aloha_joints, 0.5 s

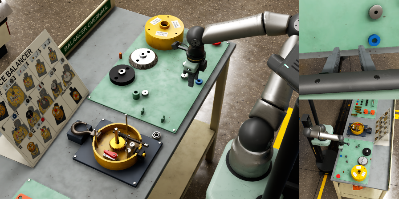R joints -76 -46 -88 125 -51 68 15, 347 -223 1002, 0 1 -100, -4 -100 -1, 36. Torso joints 525. Camera -28 951 2236, 29 -60 -74, -91 -42 -1
[-1.318, -0.809, -1.539, 2.180, -0.888, 1.187, 0.266, 0.33, 0.525]

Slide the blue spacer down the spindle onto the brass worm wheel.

[-1.295, -0.870, -1.620, 2.084, -0.952, 1.219, 0.143, 0.33, 0.527]
